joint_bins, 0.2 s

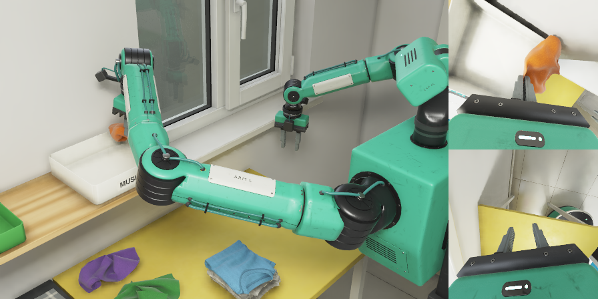R joints 104 35 -121 82 105 -69 -75, 682 -256 943, 0 0 -100, -90 -43 0, 40. L joints 110 47 -89 76 90 -99 50, 701 384 1217, 20 6 -98, 38 -93 2, 3. Torso joints 650. Base. Camera -458 1077 1907, 65 -58 -49, -67 -75 0

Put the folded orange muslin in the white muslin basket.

128 128 128 128 128 128 128 92 124 136 129 134 128 133 127 11 128 128 128 128
